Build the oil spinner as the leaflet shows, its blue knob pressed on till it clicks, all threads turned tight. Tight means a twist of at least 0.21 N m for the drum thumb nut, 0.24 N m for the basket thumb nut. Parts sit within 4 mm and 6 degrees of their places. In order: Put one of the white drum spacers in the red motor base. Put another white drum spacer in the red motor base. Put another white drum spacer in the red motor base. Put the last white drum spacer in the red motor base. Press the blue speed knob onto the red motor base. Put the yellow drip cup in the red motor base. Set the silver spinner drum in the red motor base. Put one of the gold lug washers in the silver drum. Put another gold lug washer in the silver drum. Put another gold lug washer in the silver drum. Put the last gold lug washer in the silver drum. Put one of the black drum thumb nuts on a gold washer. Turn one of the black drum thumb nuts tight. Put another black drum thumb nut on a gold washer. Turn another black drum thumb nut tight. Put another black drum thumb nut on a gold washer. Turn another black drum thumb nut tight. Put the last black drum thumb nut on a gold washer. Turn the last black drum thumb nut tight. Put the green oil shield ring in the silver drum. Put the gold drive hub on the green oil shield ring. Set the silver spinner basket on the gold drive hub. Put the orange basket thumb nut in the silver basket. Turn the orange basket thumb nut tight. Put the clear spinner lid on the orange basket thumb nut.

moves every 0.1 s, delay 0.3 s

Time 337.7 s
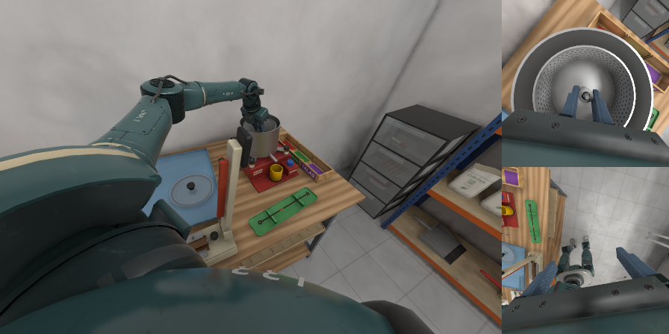C543 R589514266500600500577500436110e594481194 L510602421526592529576499435032e448540348 E539543

L500488500
L500475500
L500465499e498483499
L500462499500501500514e498482498
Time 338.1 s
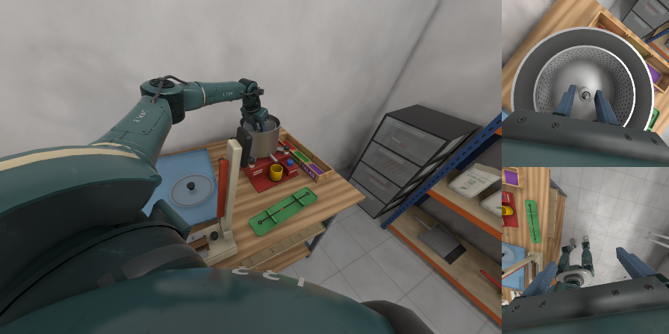C543 R589514266500600500577500436110e594481194 L510601421526592529576499435036e448540348 E539543

L500468500501502500500e500487500
L500478500501504500500e500492500
L500489500
hold
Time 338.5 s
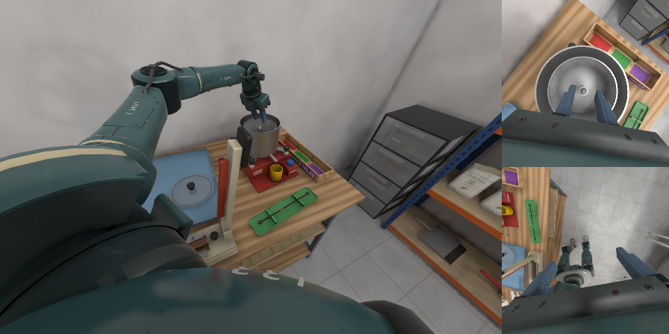C543 R589514266500600500577500436110e594481194 L510586421526592529575500434040e447534348 E539543

hold
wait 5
L501501500
hold
hold
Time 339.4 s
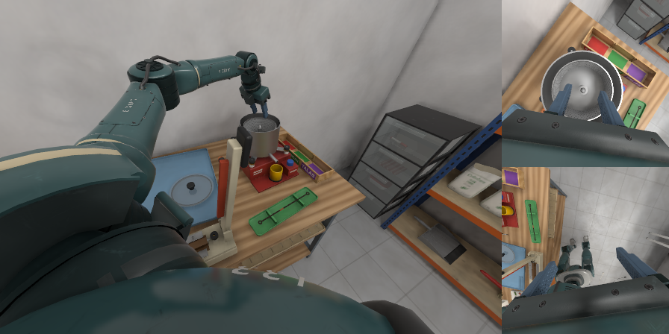C543 R589514266500600500577500436110e594481194 L510582421527592529573500432050e447531347 E539543

hold
B497500503
B487500511
B474499522
L497498498500500500500 B461498533
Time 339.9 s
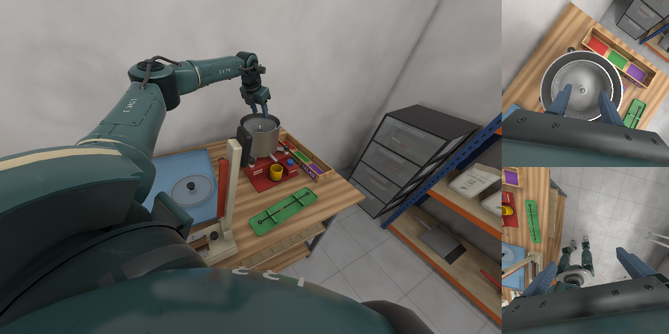C543 R589514266500600500577500436110e594481194 L510582421527592529573500432050e447532347 E539543

B450497542
L499498499 B443496548
B441495551
B441495551
